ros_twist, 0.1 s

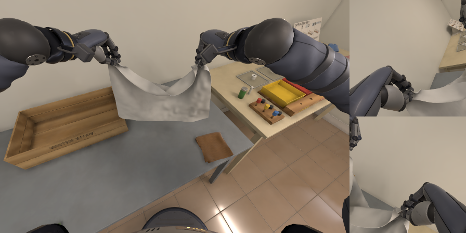R 552 -83 439, 44 18 -88, 82 33 47, 0, tips 15 39 125, 23 51 126, 3 50 126, -12 47 122, -27 49 109. L 551 196 440, 44 -15 -88, -83 29 -47, 0, tips 15 -44 122, 22 -55 125, 4 -55 124, -13 -51 122, -28 -53 110. Base. Head 0 50. Camera 127 0 665, 64 0 -77, 0 -100 0

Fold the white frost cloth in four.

right_twist: {linear: {x: 0.002, y: 0.001, z: 0.078}, angular: {x: 0.00, y: 0.00, z: 0.00}}
right_gripper: {position: 0.000}
right_thumb: {thumb_x: 0.000, thumb_y: 0.000, thumb_z: 0.000}
right_index: {index_x: 0.000, index_y: 0.000, index_z: 0.000}
right_middle: {middle_x: 0.000, middle_y: 0.000, middle_z: 0.000}
right_ring: {ring_x: 0.000, ring_y: 0.000, ring_z: 0.000}
right_little: {little_x: 0.000, little_y: 0.000, little_z: 0.000}
left_twist: {linear: {x: 0.002, y: -0.001, z: 0.079}, angular: {x: 0.00, y: 0.00, z: 0.00}}
left_gripper: {position: 0.001}
left_thumb: {thumb_x: 0.000, thumb_y: 0.000, thumb_z: 0.000}
left_index: {index_x: 0.000, index_y: 0.000, index_z: 0.000}
left_middle: {middle_x: 0.000, middle_y: 0.000, middle_z: 0.000}
left_ring: {ring_x: 0.000, ring_y: 0.000, ring_z: 0.000}
left_little: {little_x: 0.000, little_y: 0.000, little_z: 0.000}
cmd_vel: {linear: {x: 0.000, y: 0.000}, angular: {z: 0.00}}
head: {pan: 0.00, tilt: 0.00}
